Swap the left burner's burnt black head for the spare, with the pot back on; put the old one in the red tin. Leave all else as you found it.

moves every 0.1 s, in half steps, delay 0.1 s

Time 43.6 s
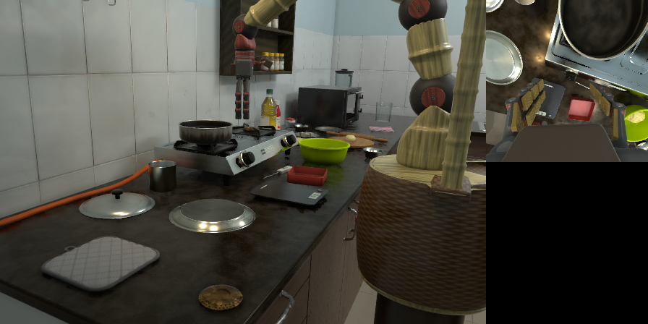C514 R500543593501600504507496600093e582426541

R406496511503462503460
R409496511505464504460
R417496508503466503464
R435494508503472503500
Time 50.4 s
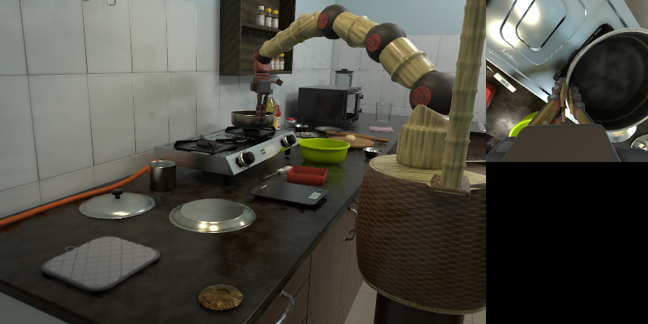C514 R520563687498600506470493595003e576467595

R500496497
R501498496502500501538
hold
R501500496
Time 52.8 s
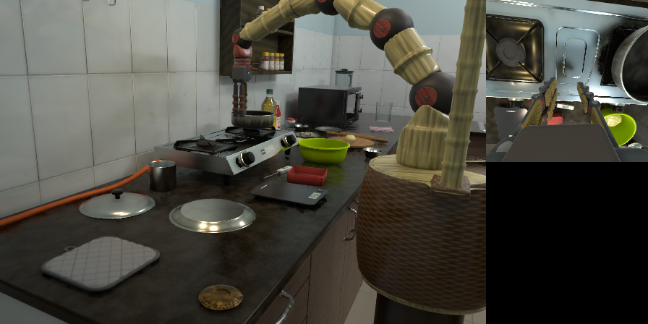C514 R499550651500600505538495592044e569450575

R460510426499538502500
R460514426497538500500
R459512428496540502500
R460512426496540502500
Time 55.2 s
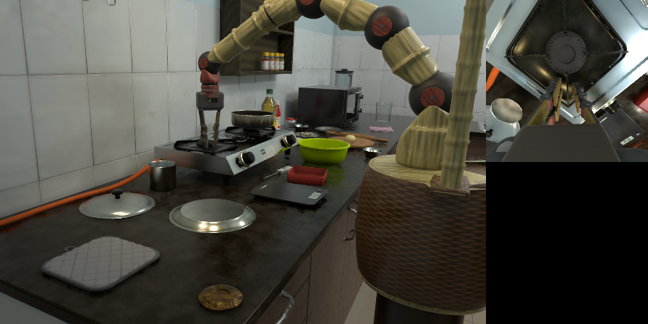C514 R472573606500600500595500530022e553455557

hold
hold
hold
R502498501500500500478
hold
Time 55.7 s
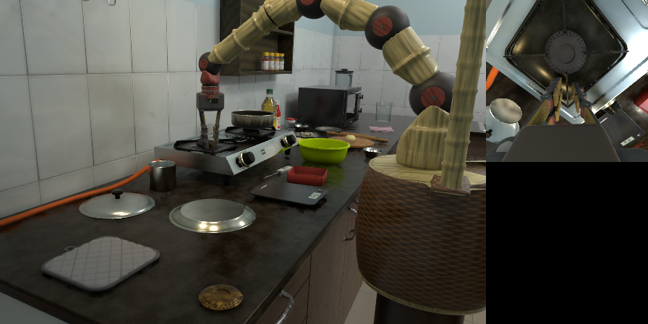C514 R472573606500600500595500530022e553455557

R503496500
hold
hold
hold
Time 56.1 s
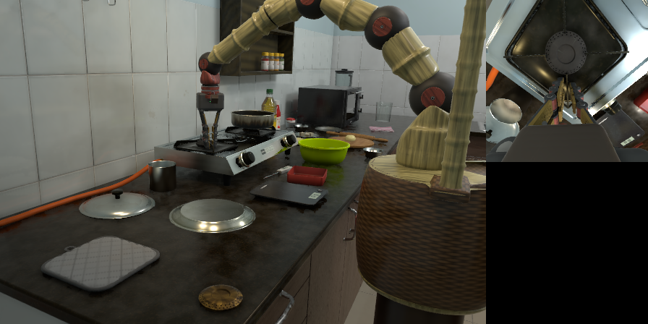C514 R472573606500600500595500530008e553455557

hold
hold
hold
hold
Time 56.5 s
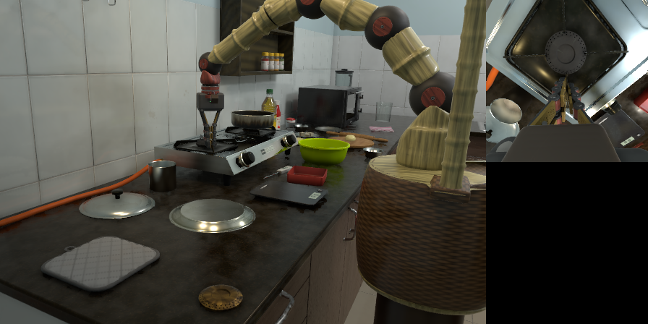C514 R472573606500600500595500530003e553455557

R503486500
R503464503
R514450520
R534452550
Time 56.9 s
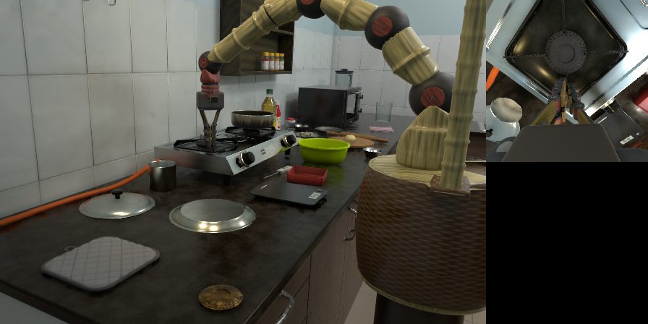C514 R472571606501600500595500530002e553454557

R551468576
R558482592
R560492596
R561498595
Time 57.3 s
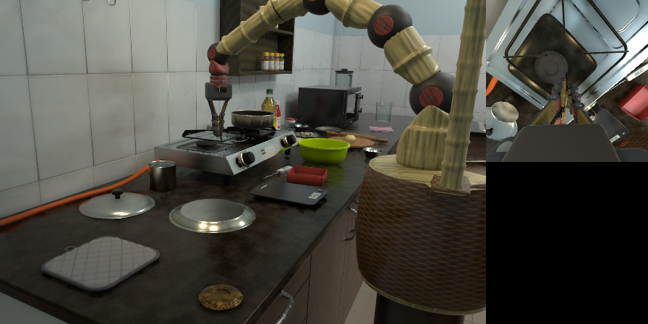C514 R479564617500600500595500530002e559452563

R561496592
R561496589502502501500
R554506578
R539522559
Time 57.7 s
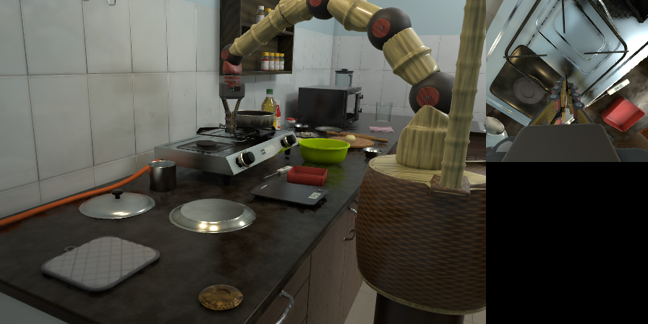C514 R491565636500600499595500530002e564454572

R522536532
R508536512
R503522500
R501508496503500500500
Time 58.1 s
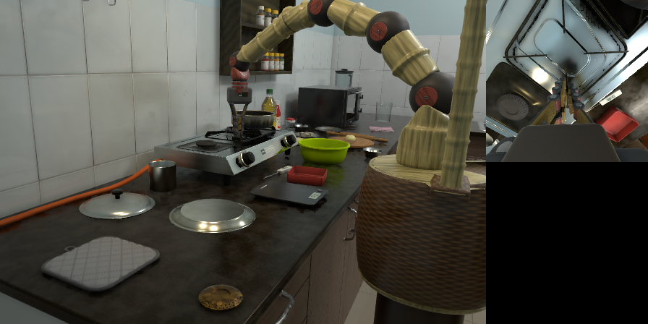C514 R498571647500600499596501529002e565459578

hold
hold
hold
hold
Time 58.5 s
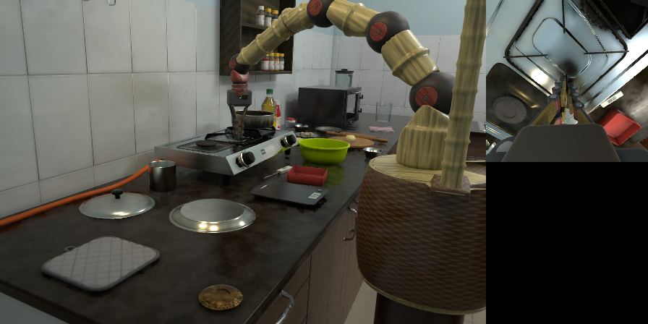C514 R498573647500600500596500529002e565459578

hold
R501496493
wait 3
R501498496500500500540
R501500496500500500540
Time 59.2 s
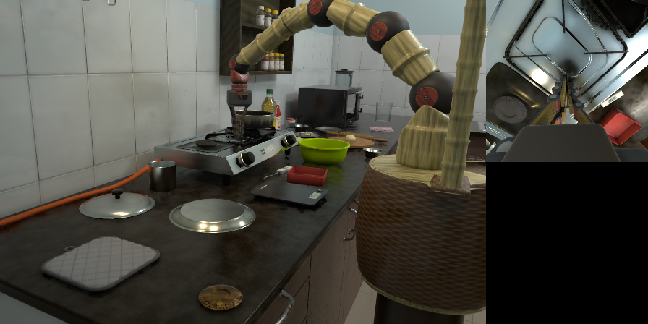C514 R497573647500600500596500529002e565459578

R501500496500500500540
R501500496500500500540
R500500497500500500540
R500492497500500500540
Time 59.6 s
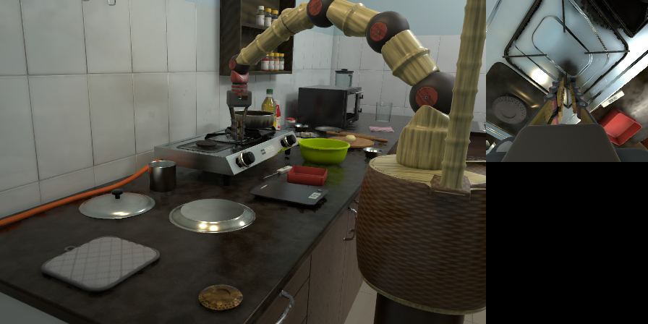C514 R497573646500600500596500529017e564459578

R501470496500500500540
R497446492500500500540
R468442473500500500540
R439458448500498500540
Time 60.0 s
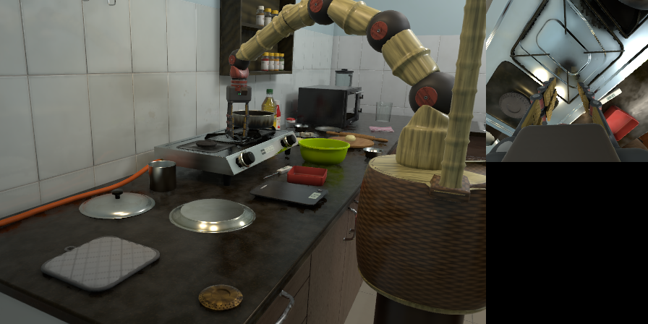C514 R497567646500600500596500529050e565457577

R412478430501498498540
R406492425501500498533
R408500426500500500500
R417498431
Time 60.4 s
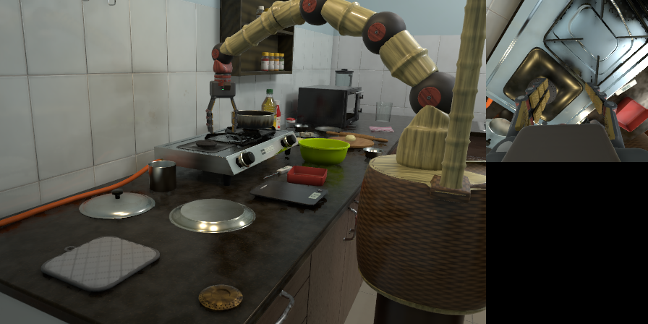C514 R479564633501600500596499529085e558458571

R436496445
R457498461
R480498480
hold
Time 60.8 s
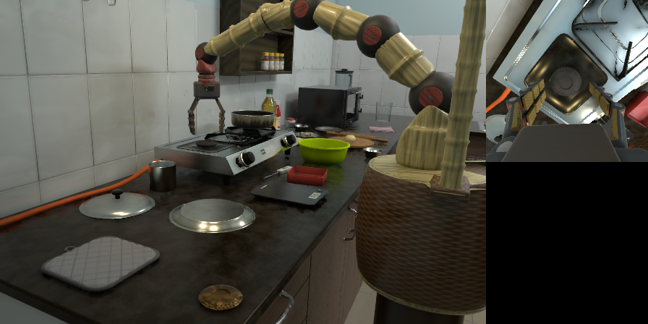C514 R467564623501600500596499530096e551462566

hold
hold
hold
hold
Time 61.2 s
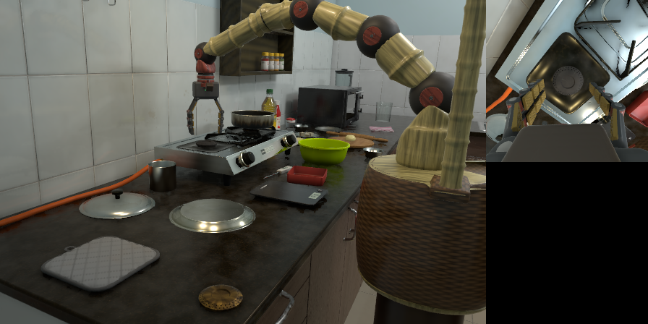C514 R467564622500600500595500530096e550463565

hold
R504496501
hold
hold
R503496500
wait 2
R501520498500500500497
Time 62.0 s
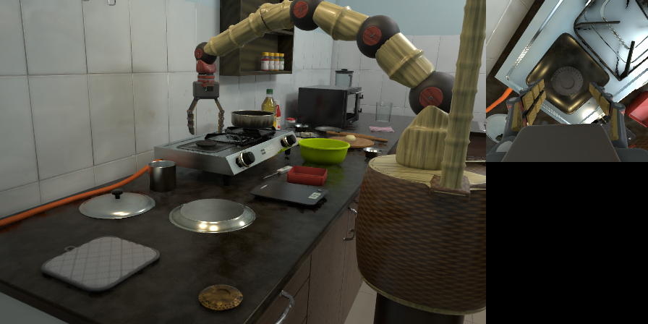C514 R467564623500600500596500530096e550463566

R503542500500500500497
R504554498
R503542500502500501497
R503522500502500501497
